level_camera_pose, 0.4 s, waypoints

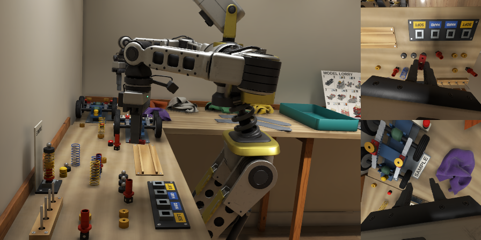R -252 234 1758, 0 100 0, 63 0 77, 44. L -96 245 912, 0 100 -1, -9 -1 -100, 15. Base. Camera 384, 1 21 98, 100 -7 0
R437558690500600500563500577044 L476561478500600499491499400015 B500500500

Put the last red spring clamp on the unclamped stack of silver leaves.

L475560519500600500450500413000
